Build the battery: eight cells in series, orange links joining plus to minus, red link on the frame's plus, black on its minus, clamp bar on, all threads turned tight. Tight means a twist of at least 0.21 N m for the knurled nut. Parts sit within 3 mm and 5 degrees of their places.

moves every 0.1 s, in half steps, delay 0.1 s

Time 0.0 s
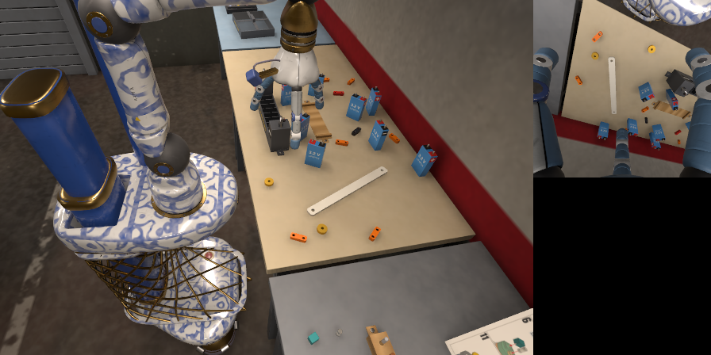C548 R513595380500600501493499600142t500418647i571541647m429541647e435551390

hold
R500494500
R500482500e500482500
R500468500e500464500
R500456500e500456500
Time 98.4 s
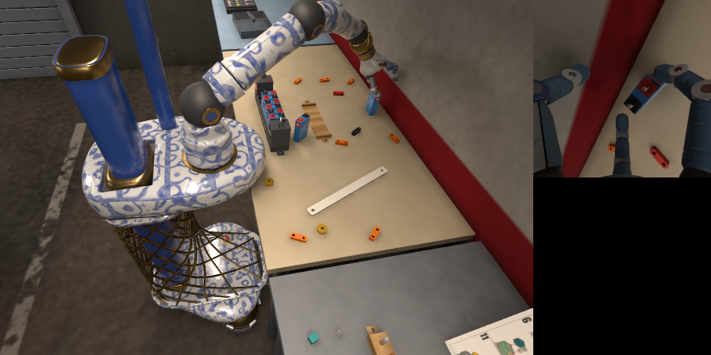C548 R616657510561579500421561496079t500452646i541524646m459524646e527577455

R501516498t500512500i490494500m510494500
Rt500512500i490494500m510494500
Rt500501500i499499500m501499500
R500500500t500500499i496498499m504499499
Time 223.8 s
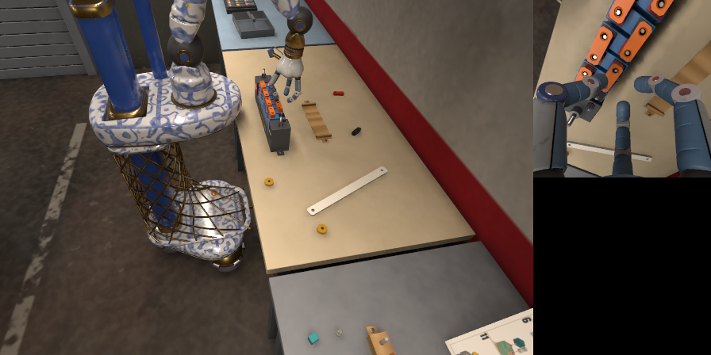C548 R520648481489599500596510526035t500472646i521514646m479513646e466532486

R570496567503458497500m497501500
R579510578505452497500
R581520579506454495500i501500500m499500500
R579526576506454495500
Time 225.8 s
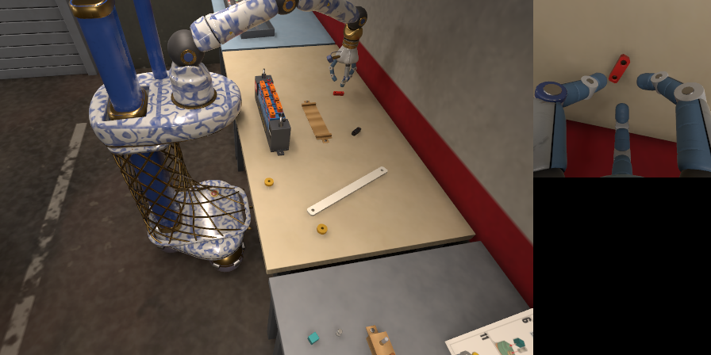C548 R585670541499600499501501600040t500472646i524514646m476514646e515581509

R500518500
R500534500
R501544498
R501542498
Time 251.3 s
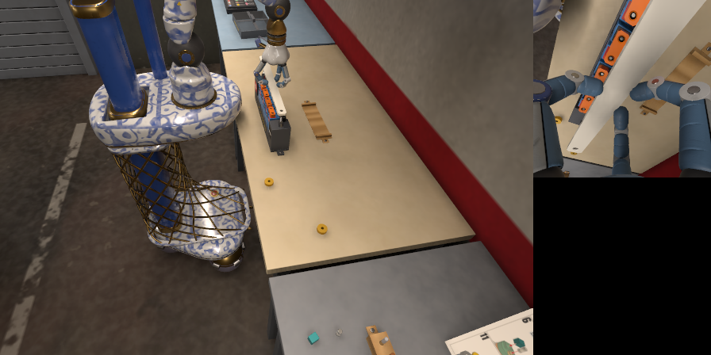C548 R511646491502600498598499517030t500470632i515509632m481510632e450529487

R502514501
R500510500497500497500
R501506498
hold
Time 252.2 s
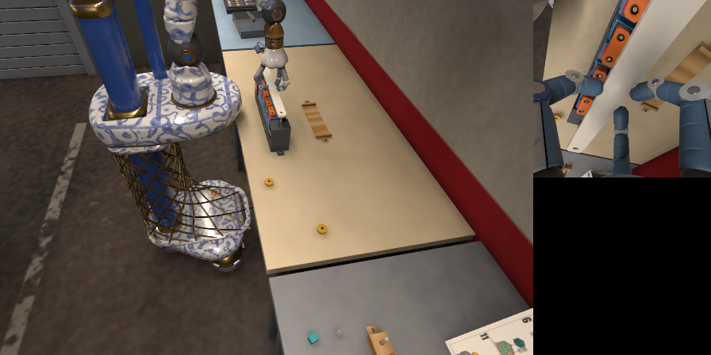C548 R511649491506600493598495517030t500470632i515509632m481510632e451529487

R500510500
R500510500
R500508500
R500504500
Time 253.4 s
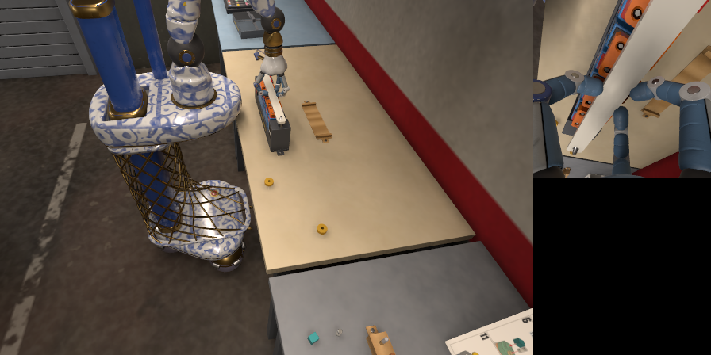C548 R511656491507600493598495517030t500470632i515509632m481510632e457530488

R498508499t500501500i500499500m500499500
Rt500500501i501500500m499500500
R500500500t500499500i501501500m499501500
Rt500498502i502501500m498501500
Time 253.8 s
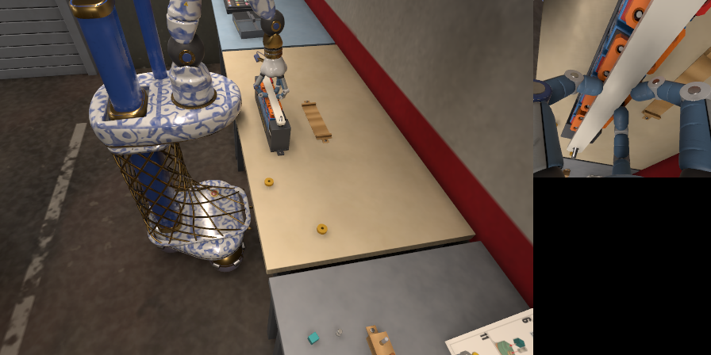C548 R511657491507600493598495517032t500469633i516510632m480510632e458530489

Rt500497505i503501500m497501500
Rt500494508i506503500m494503501
R500502500t500491508i511505500m493505502
Rt500492505i510505502
Rt500491503
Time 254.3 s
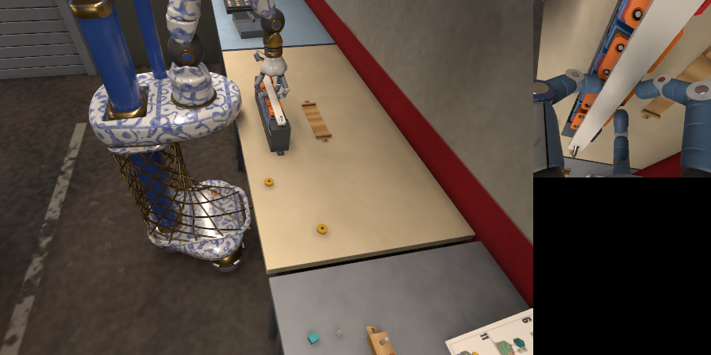C548 R511656491506600493598495517041t500468636i522513632m475513633e458530489

Rt500492502
Rt500490502
R498500499t500492501m499501500
R498488499t500491502
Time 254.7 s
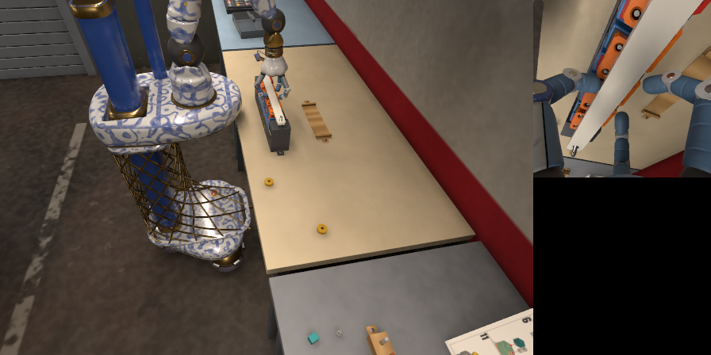C548 R512657491506600493598495517050t500466635i528517634m472516634e458530489

R498474499t500495501
R500462500t500502501
R500468500t500507500
R501480498t500506499
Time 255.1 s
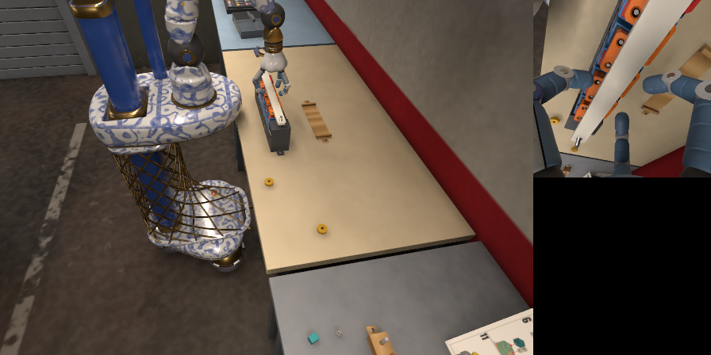C548 R511651491507600493598495517056t500458637i528517634m471516634e453529488

R502490499t500505497
Rt500503498
hold
Rt500501499
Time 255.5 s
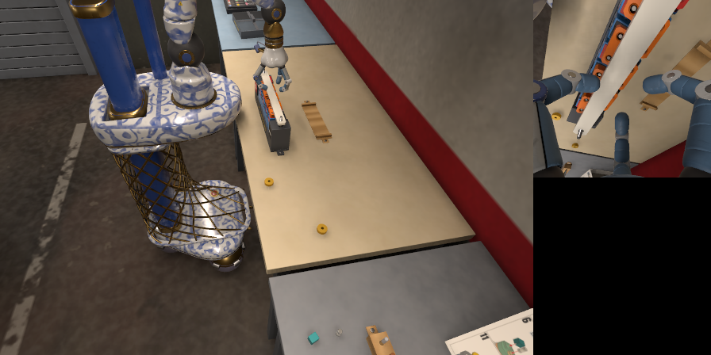C548 R512649491507600493598495517051t500466635i528517634m471516634e450529487

hold
Rt500496504i505502504m496503505
Rt500483511i517510512m484510512
Rt500466513i527516513m473515513
Rt500464508i532518508m468518508
Rt500471501i526515501m474515501
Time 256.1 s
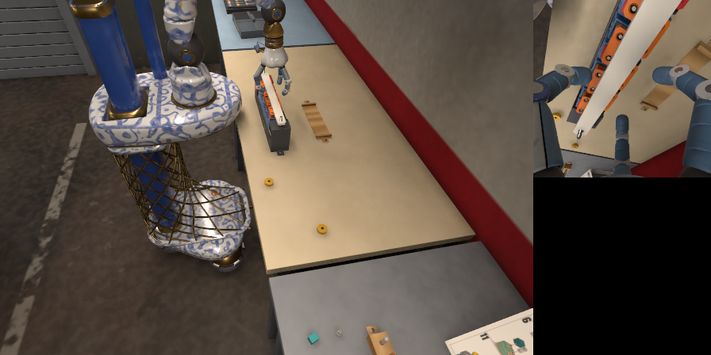C548 R512649491507600493598495517087t500448646i545526646m455526645e450529487

Rt500484498
hold
hold
hold
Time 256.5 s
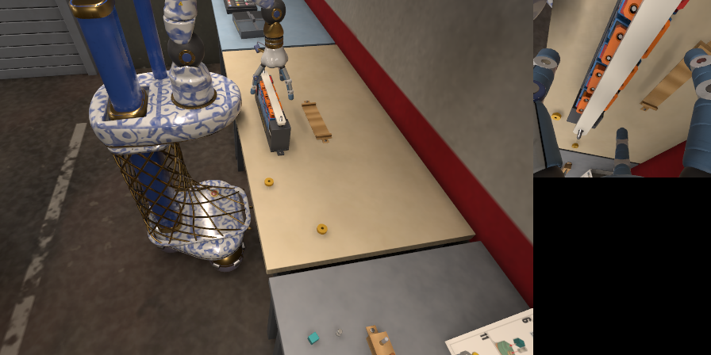C548 R512649491507600493598495517142t500419647i570541647m430540647e450529487

R498496487499498502500t500504500i499499500m502499500
R497494470499494502500t500513500i494496500m507496500
R496490443501488502500t500513500i490494500m510494500
R498486418501484502500t500510500i491495500m510494500
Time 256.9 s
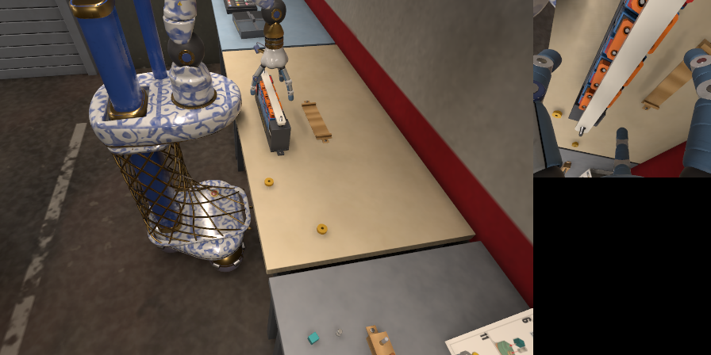C548 R511648488506600493598495519138t500424647i568539647m433539647e450529487

R495484398501480504500t500506500i491495500m510494500
R493482385501478504500t500504500i491495500m510494500
R495480377499478504500t500504500i491495500m510494500
R493482377499478504500t500505500i491495500m510494500
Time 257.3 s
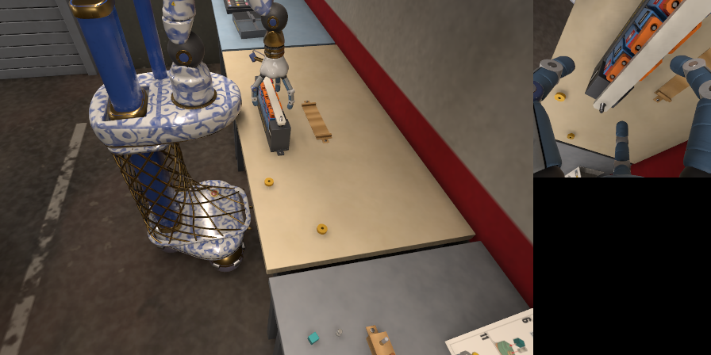C548 R510645467504600496594497533111t500436647i556532647m446531647e447529484

R493486377501476504500t500507500i491495500m510494500
R493490377500476506500t500508500i491495500m510494500
R493504379500476506500t500508500i490494500m510494500
R493520385501478504500t500508500i490494500m510494500
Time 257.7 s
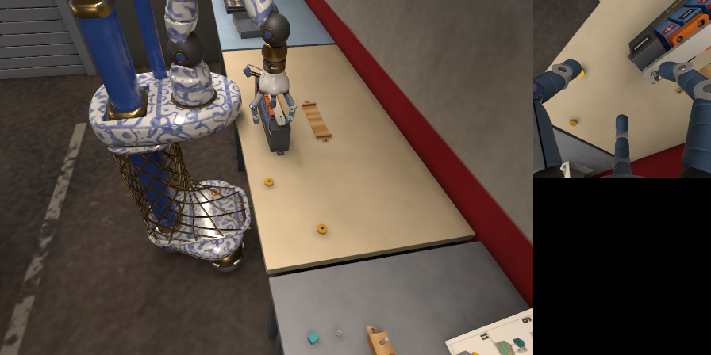C548 R508641440502600499587499549088t500443647i545526647m458524647e454530479

R495536400499480502500t500508500i490494500m511494500
R495552419499484502500t500509500i489494500m510494500
R496570436499488502500t500512500i490494500m505497500
R498584451500492500500t500512500i495497500m504498500
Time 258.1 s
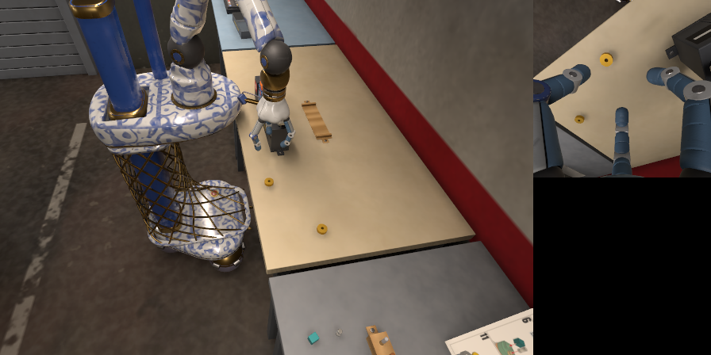C548 R506648418500600500578500562063t500454647i533519647m470517647e469535469

R498586470500494500500t500512500i496498500
R498574485t500502499i494497498m505497498
R499552496t500504498i490495497m509495497
R500534500t500501500i499500500m501500500
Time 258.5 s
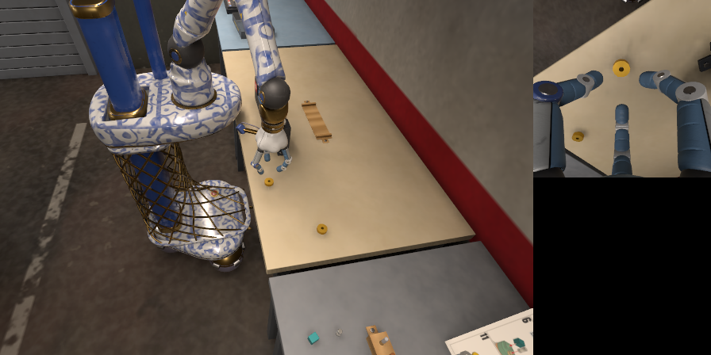C548 R505666411499600501575500566045t500467647i525515647m475514647e480543458

R500516500t500504500i499499500m502499500
Rt500507499i496497498m504498498
Rt500502501i503502501m496502501
Rt500500501
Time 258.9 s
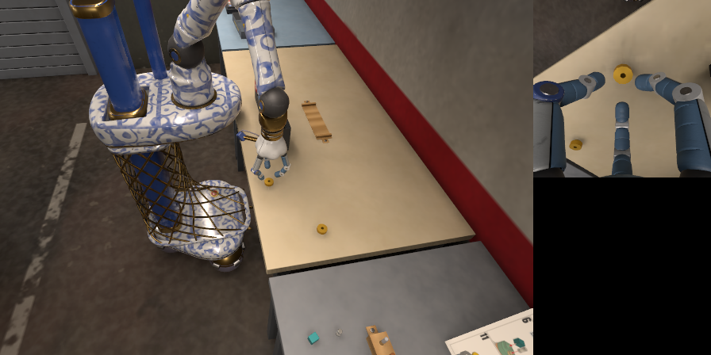C548 R505670410499600501575500566035t500471646i521512645m479512645e482545456

Rt500498501
R500508500
R502518501e513510498
R502530501i501500500e519516491
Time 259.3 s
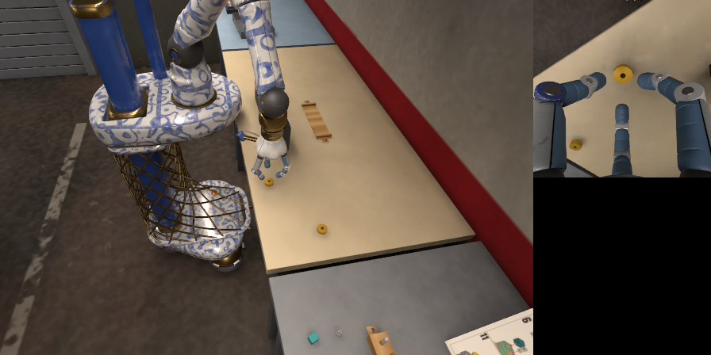C548 R505671411499600501575500566042t500471647i525515647m475515647e482546456

R502540501498498499500
R500540500
R500532500t500503500i497498500m502499500
R500522500t500505500i495497500m504498500
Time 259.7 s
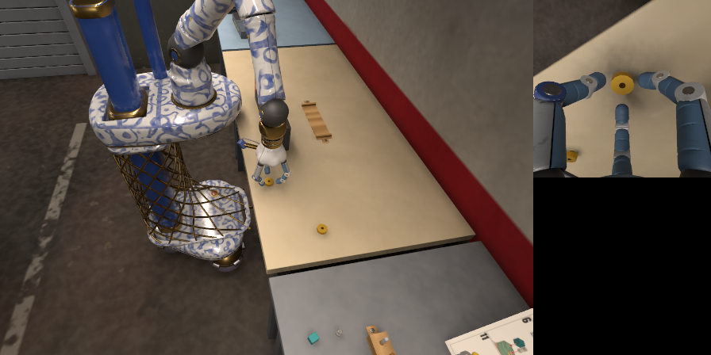C548 R506679411499600500575501566043t500471647i525515647m474515647e486550453

R499514502t500505500
R500508500t500505500i495497500m504497500
Rt500505500i495497500m504497500
Rt500505500i495497500m504498500
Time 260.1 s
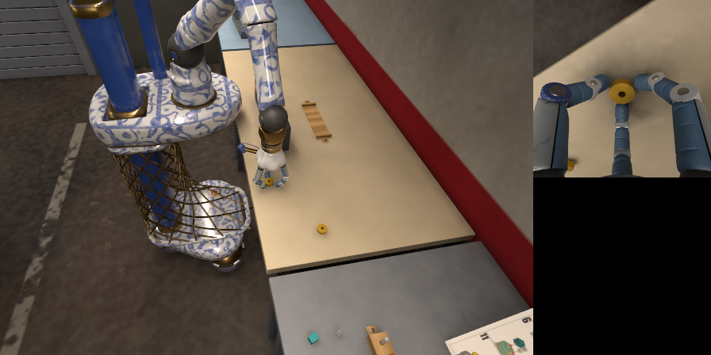C548 R506683411499600500575501566032t500476647i521512647m478513647e487552451

Rt500505500i495497500m505498500
Rt500501500i499499500m505498500
Rt500504498i495497497m505497497
R498502499t500508496i489494494m510494495
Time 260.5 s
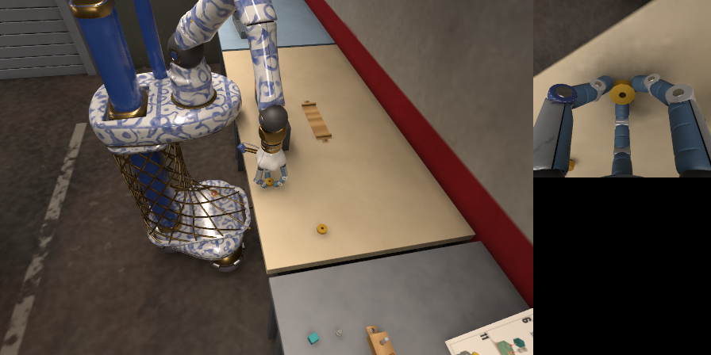C548 R506682411499600500575501566025t500480647i518510647m481511647e487552451

Rt500512495i484492492m513492493
R499498502t500511495i486492493m513492493
R502492507500494500500
R503484511500484500500
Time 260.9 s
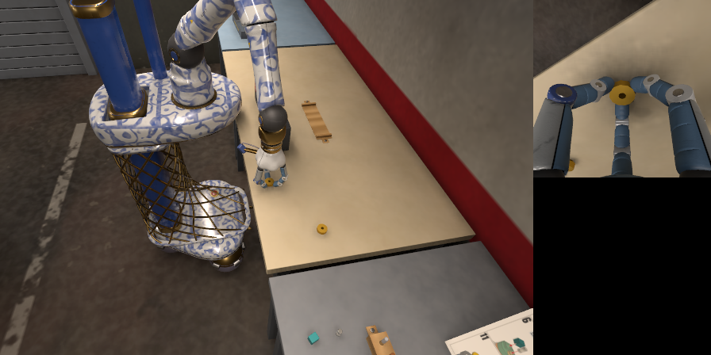C548 R506683411499600500575501566023t500481646i516510646m482510646e487552451

R505468525500470500500
R509450538500458500500
R514434550500442500500
R515422561500428500500
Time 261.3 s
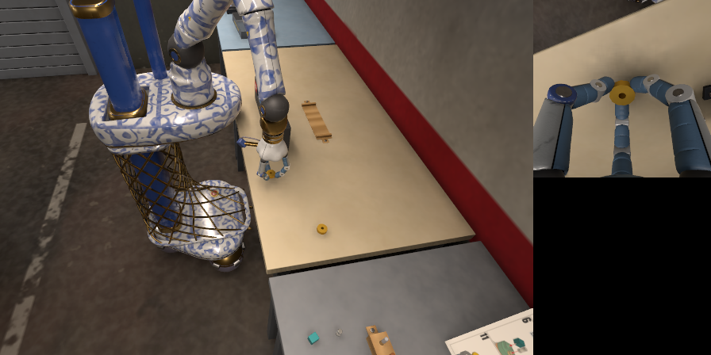C548 R507676416500600500559501581023t500481646i517509646m482510646e483546456

R515414567500424500500
R517412570502420501500
R517412570501418502500
R515414569501418502500
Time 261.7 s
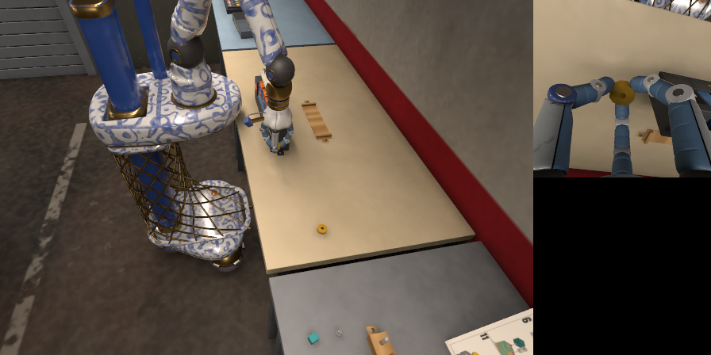C548 R511657430500600499505501600023t500481646i517509646m482510646e470535468

R515424569502420501500
R514440563502428501500
R513460554502436501500
R509482547502446501500
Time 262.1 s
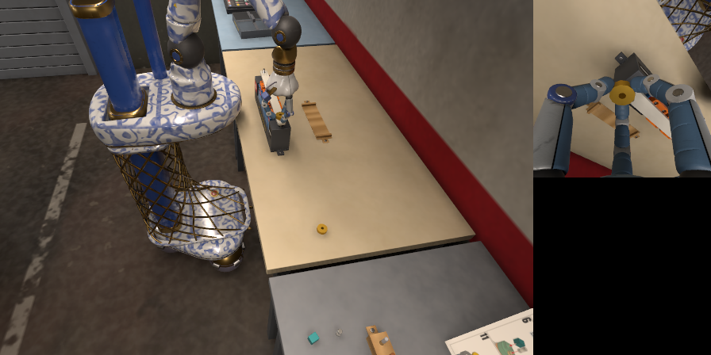C548 R514641445500600499448500585023t500481646i517509646m482510646e457530477

R507504533500460500500
R506522523500474500500
R503526511502488501500i486494493m513492493
R501522504502496501500
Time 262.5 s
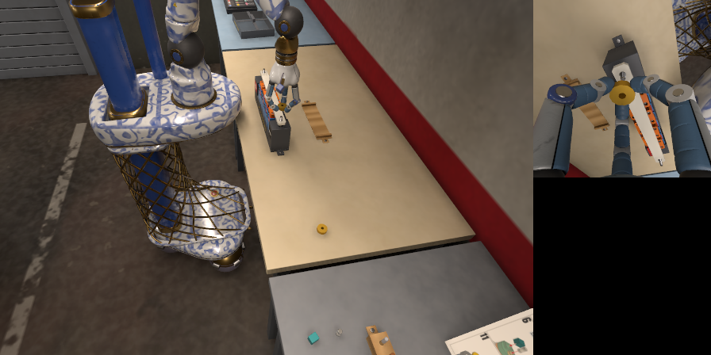C548 R516641453500600499424500565023t500481646i517509646m482510646e456530479

R500512500
hold
hold
R499508498
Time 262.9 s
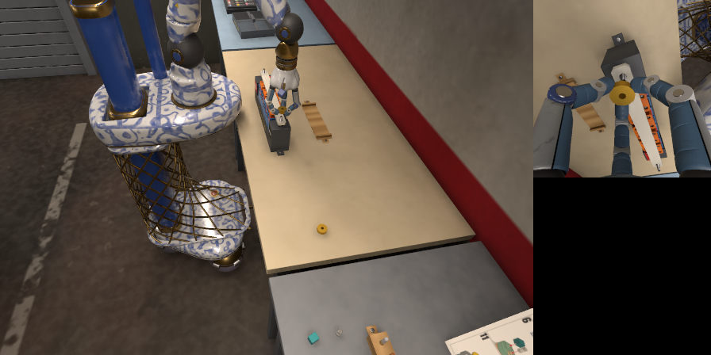C548 R516644453499600500422500563023t500481646i516510646m482510646e458530478

R497516497502500499500
R497514497
R498510499i487492494m514492493
R500510500
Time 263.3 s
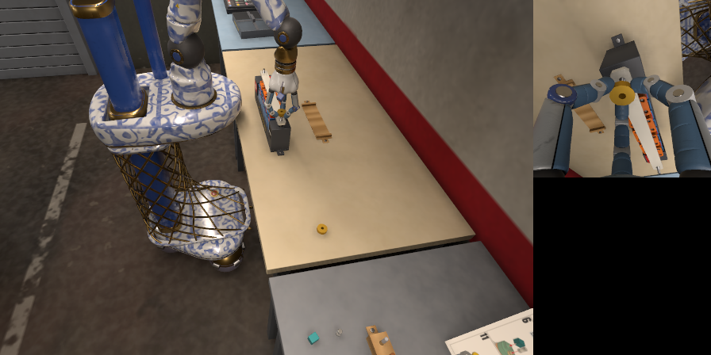C548 R515647453500600501423499563023t500481646i516510646m482510646e459531477

R500510500
R500506500
hold
hold
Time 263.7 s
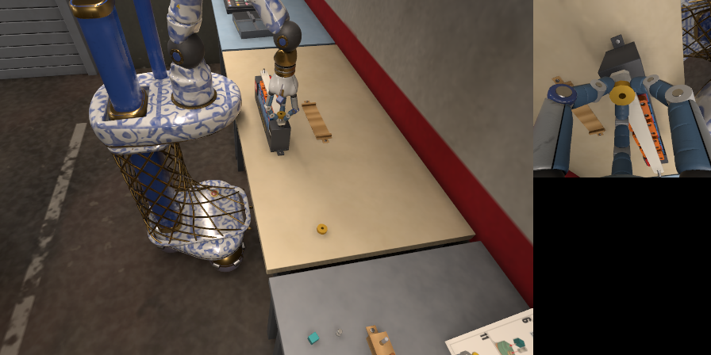C548 R515649453500600501423499563023t500481646i516510646m482510646e461531477

R500508500
R500514500500508500500
R500510500500546500500
R500502500499586502500
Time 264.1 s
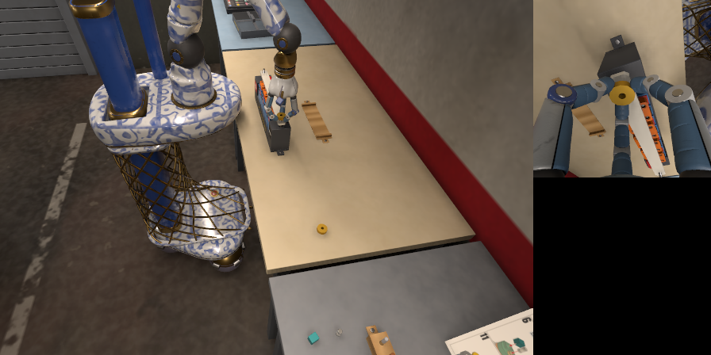C548 R515651453500600501424499565023t500482646i516510646m482510646e462531476

R501502498499604502500
R501502498500608500500
R500502500500606500500
R501502498500608500500
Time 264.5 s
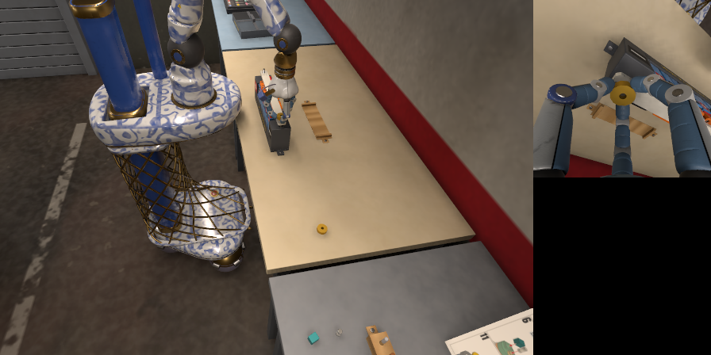C548 R515651453500600501486499599023t500482646i517509647m482511646e462531477

R501502498500608500500t500509496i486494493
R501502498502608501500
R501502498502608501500
R503502497499608502500
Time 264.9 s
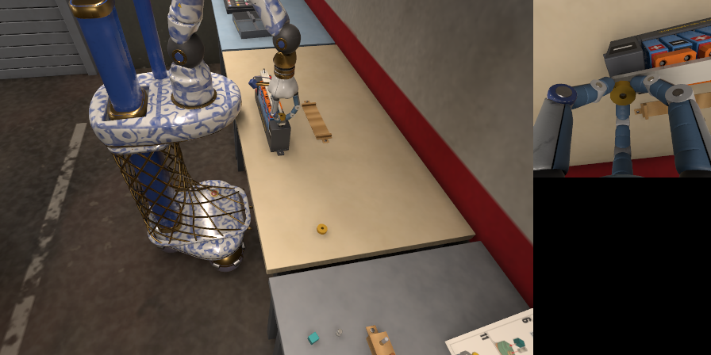C548 R515651453500600501562499578023t500482646i517510646m483511646e463531479

R501500496499610502500
R501500496500610500500i484495493m512490493
R501502496500610500500
R501502496500608500500
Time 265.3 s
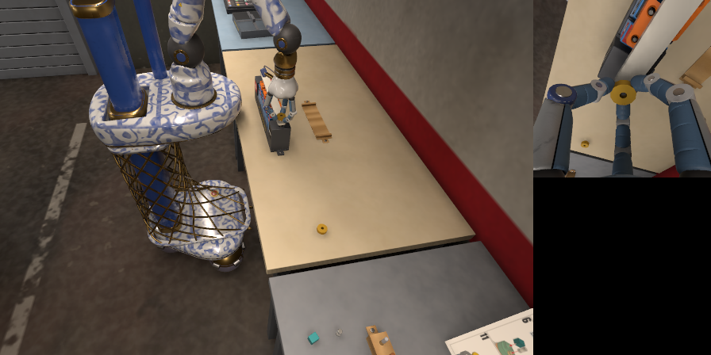C548 R515651453500600501600500508023t500482646i518509647m484511646e463532480

R501500496500608500500
R499500496500608500500m511490494
R500502494499610502500
R500500494499608502500
